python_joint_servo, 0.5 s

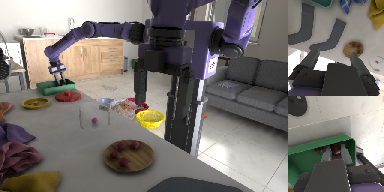R joints 113 71 -20 40 8 -74 56, 215 -799 820, -19 4 -98, -96 19 19, 30. L joints 132 12 21 62 2 -89 38, 625 238 1074, 0 0 -100, 0 -100 0, 94. Torso joints 759. Base. Camera 963 430 1234, -77 -54 -35, -58 81 5
right.servo_j([1.979, 1.241, -0.356, 0.702, 0.139, -1.299, 0.976])
right.gripper.move(0.030)
left.servo_j([2.305, 0.218, 0.362, 1.087, 0.030, -1.550, 0.671])
left.gripper.move(0.094)
torso.move(0.759)
base.move(0.000, 0.000, 0.000)

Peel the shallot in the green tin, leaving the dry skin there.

right.servo_j([1.976, 1.241, -0.353, 0.703, 0.137, -1.291, 0.974])
right.gripper.move(0.040)
left.servo_j([2.305, 0.219, 0.362, 1.088, 0.029, -1.550, 0.670])
